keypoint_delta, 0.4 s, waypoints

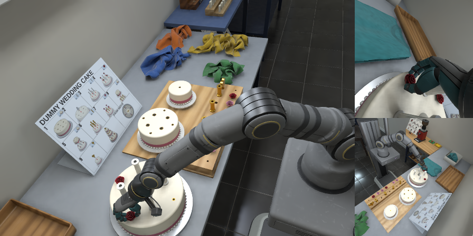R -234 786 378, -1 100 3, -99 -1 -14, 24, tips 12 20 104, 20 56 105, 5 56 105. Base. Camera 902, -8 71 70, 99 11 0

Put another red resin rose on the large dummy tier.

R500503500503500501495500500t500498500i500503500m500503500 B500500500
